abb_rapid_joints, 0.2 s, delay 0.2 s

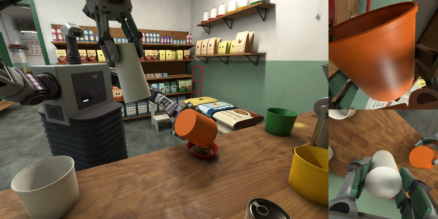R joints 132 50 -98 86 -74 104 -117, 586 -303 382, 26 -2 -96, 43 90 10, 53. L joints 58 28 -69 88 21 8 -15, 700 -106 135, 50 -85 16, 40 39 83, 109. Torso joints 259. Camera 814 -614 369, -36 87 -33, 93 38 -2
T_ROB_R: MoveAbsJ [132.4,49.6,-98.2,85.7,-74.4,104.2,-117.4], vmax, fine, tool0;
T_ROB_R: g_MoveTo 53.2;
T_ROB_L: MoveAbsJ [58.1,28.4,-68.8,88.5,20.6,8.2,-15.3], vmax, fine, tool0;
T_ROB_L: g_MoveTo 108.7;
Set_torso [259.1];

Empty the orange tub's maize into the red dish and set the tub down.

T_ROB_R: g_MoveTo 45.7;
T_ROB_L: MoveAbsJ [57.5,28.2,-68.2,88.0,21.4,8.9,-14.7], vmax, fine, tool0;
T_ROB_L: g_MoveTo 107.0;
